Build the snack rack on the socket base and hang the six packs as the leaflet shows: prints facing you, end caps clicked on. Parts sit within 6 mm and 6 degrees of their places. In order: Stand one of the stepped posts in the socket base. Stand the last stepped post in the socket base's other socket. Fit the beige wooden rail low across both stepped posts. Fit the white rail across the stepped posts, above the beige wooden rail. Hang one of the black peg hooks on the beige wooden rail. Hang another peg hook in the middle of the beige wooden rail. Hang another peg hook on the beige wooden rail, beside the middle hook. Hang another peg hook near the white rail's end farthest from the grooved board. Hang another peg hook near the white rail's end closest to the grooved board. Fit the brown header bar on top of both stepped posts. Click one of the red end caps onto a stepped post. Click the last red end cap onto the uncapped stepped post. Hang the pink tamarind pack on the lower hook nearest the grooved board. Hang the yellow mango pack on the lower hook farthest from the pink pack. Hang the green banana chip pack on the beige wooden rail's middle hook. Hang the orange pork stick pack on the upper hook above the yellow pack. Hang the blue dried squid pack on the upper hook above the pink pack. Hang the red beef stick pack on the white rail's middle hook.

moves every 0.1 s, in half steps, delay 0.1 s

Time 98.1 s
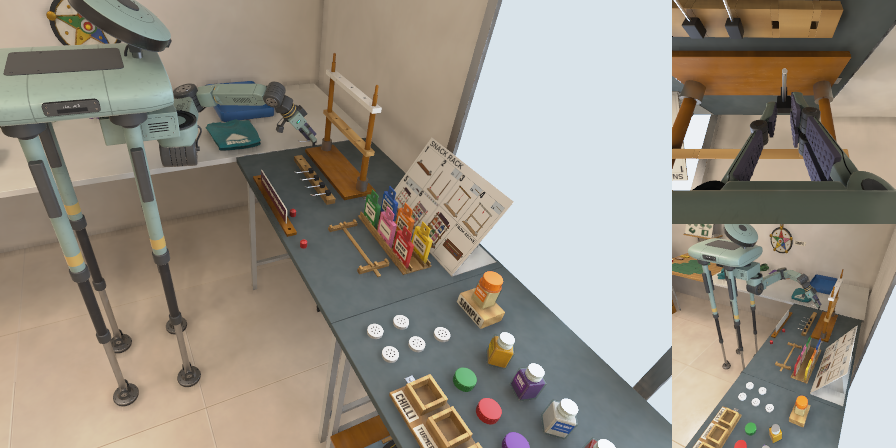C539 R497706649558577527458500591017e377681655

R546416545
R549422546
R549430546
R548450542499500498500
R544470539
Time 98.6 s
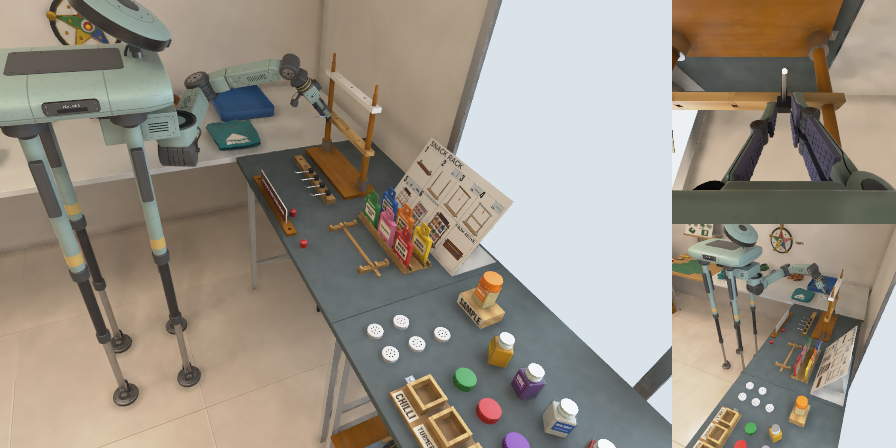C539 R510685660558577527458500591017e390670654

R534494528
R521508516
R509510507
hold
hold
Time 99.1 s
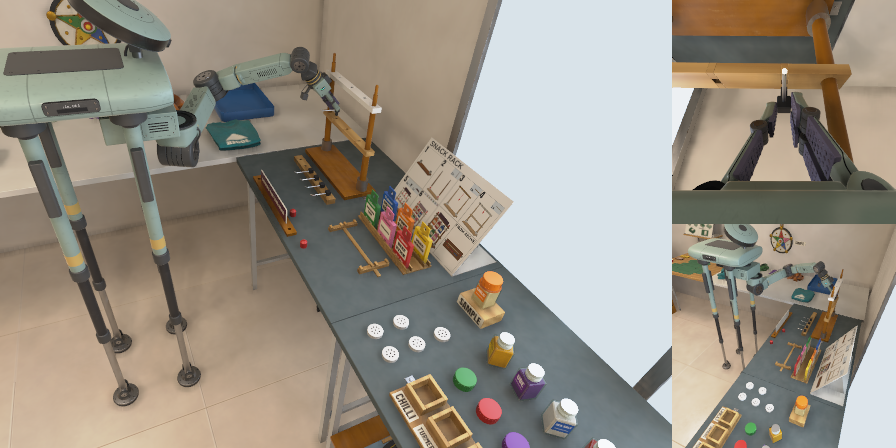C539 R518682667558577526458501591017e398668653

hold
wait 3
R500502500
R500506500e501510502
R500508500502500499500
R500510500
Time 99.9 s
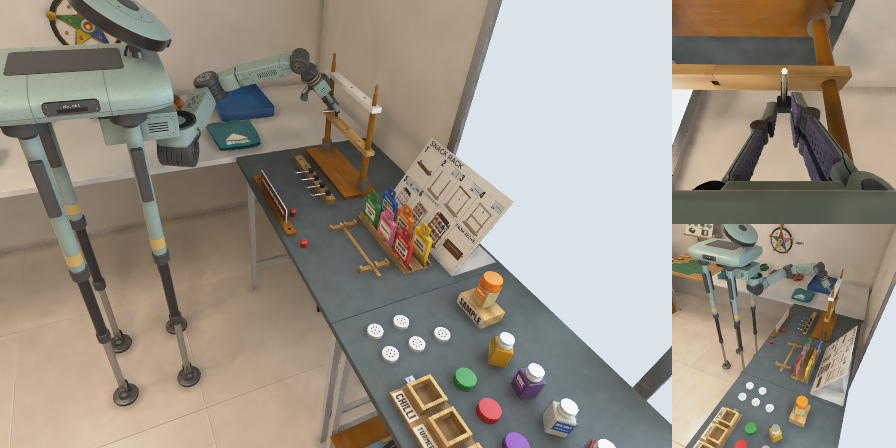C539 R518683667558577527458500591017e398669654

R500508500
R500506500
R500506500
R498506501
R498506501
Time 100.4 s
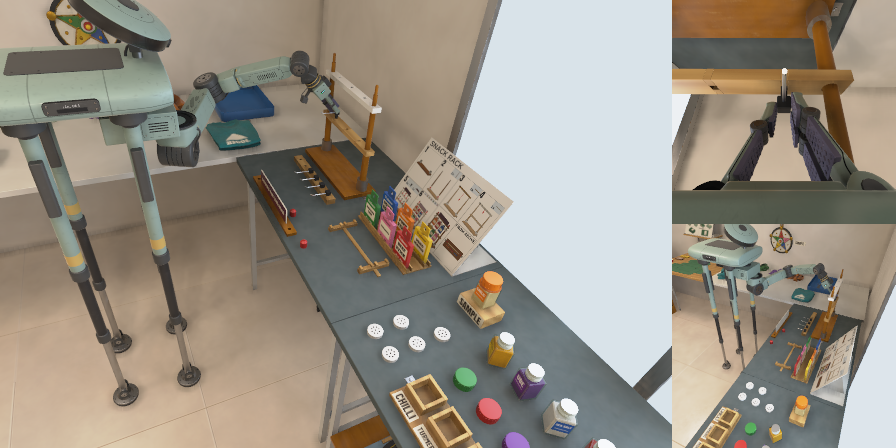C539 R518685667559576527458500591017e397670654

R500504500
R500506500
R500506500
R500508500
R500510500
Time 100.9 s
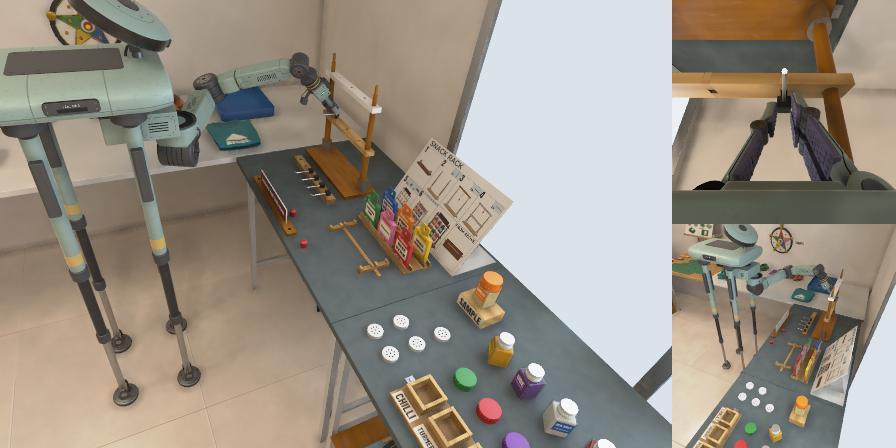C539 R518687667559576527458500591017e397671654

R498510501
R497510499
R499508498
R500508500
hold
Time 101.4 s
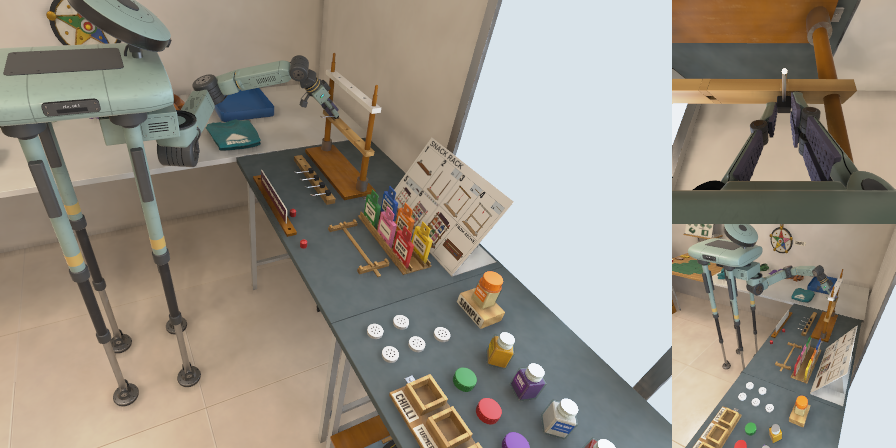C539 R517689667559576527458500591017e396672654

hold
R500502500
hold
hold
R500500500500500500510
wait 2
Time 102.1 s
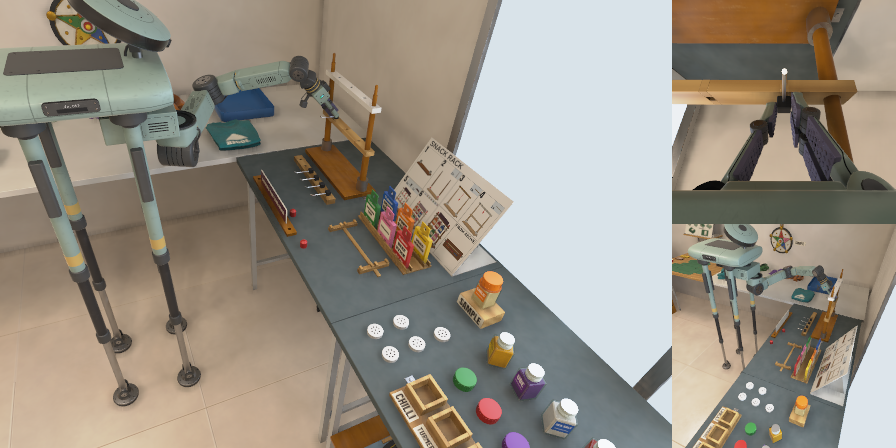C539 R517690667559576527458500591019e396673654

hold
hold
hold
hold
R492488496
R482476492
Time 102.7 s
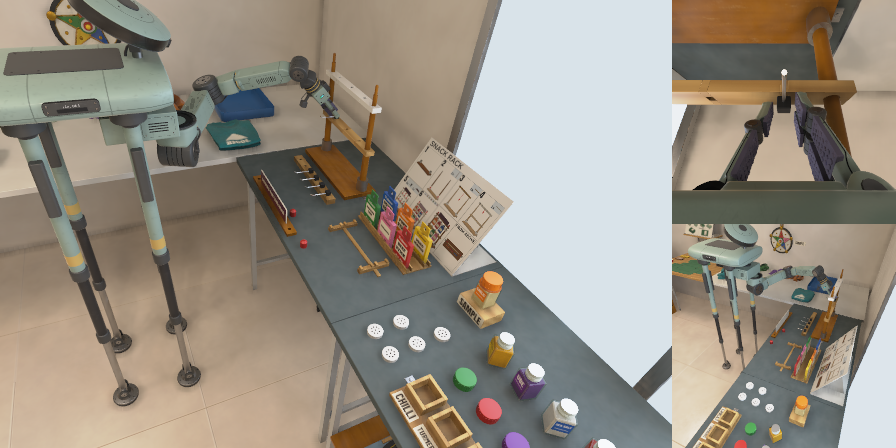C539 R517689667559576527458500591027e396673654

R474466486
R468466484500500500509
R461476474
R455492459499500503500
R452512445
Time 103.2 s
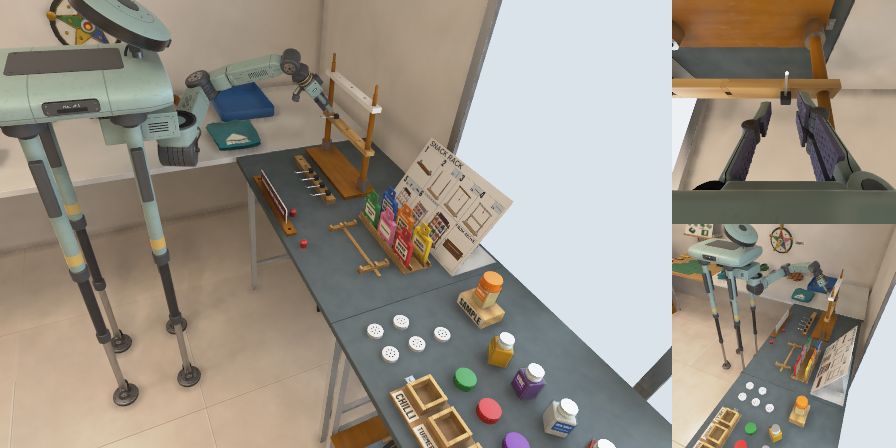C539 R509682661559576527458500591035e390669654

R450528433497500503500
R451546426497500503500e467522502
R453558424498500505500
R459570424498500505500
R463578424498502505500
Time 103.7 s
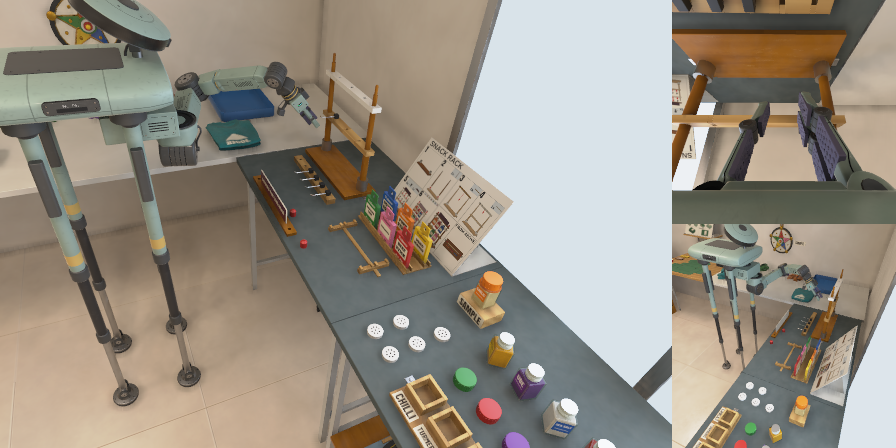C539 R496692643557578527457500591036e380672654

R469582433496502506500
R473588440496500506500
R479588450496500506500
R486578463
R494558479497500503500
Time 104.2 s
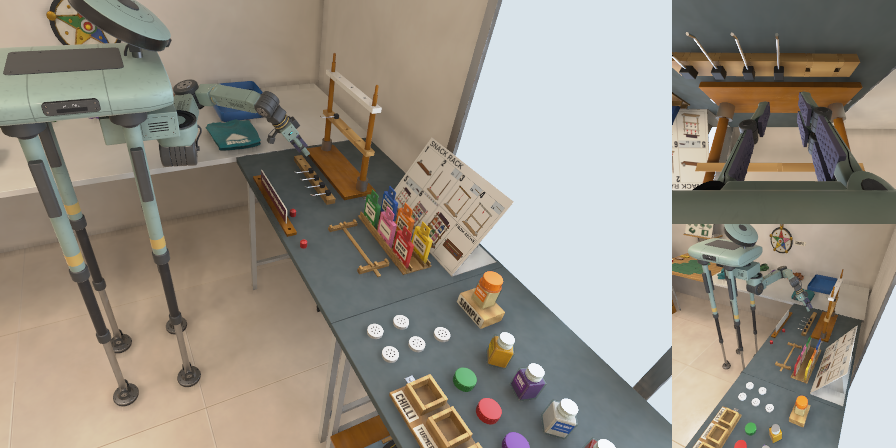C539 R489714627554581525458500591036e377679654

R501540491
R504520499
hold
hold
hold
hold
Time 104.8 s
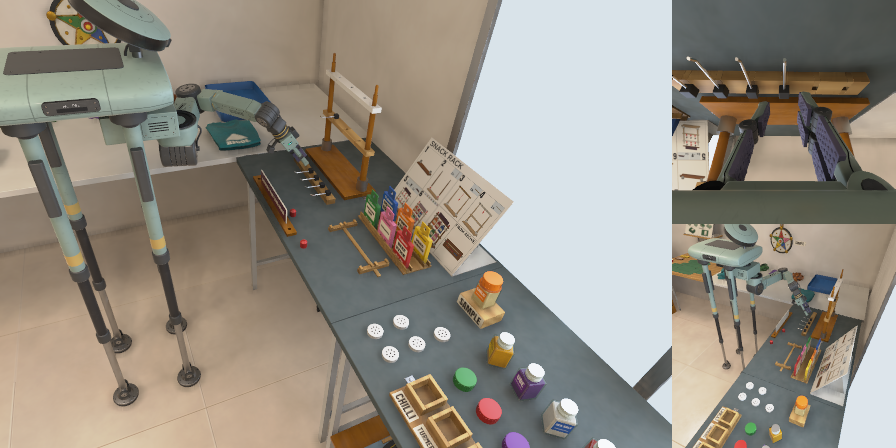C539 R489722625553582524458501591036e378683655

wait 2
R508512504e509512501
R515526507e515518501
R521534509501500502500
R521534509
R518530508
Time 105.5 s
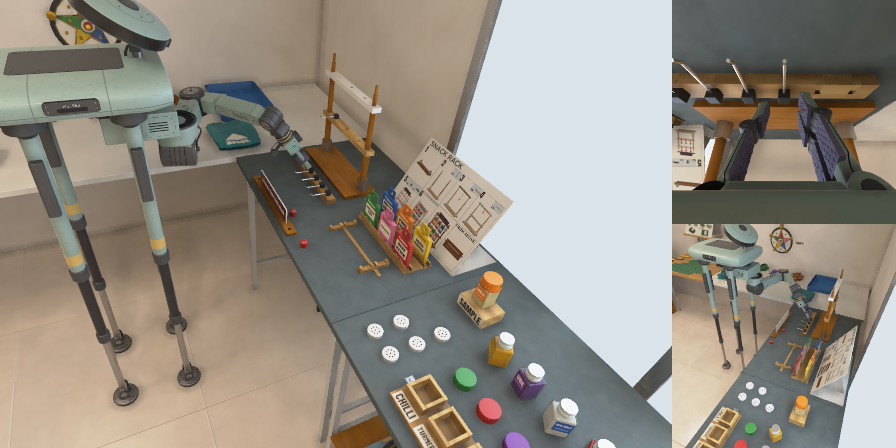C539 R492727627552582524458500591036e381685655

R515526507
R514520508
R510518505
R505510502
hold
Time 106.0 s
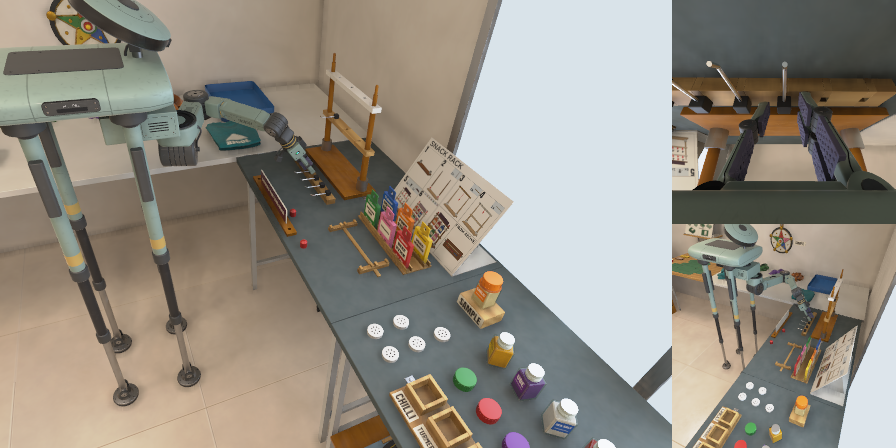C539 R496733629552582524458500591036e384688655

hold
R500500500500500500464
hold
hold
hold
hold
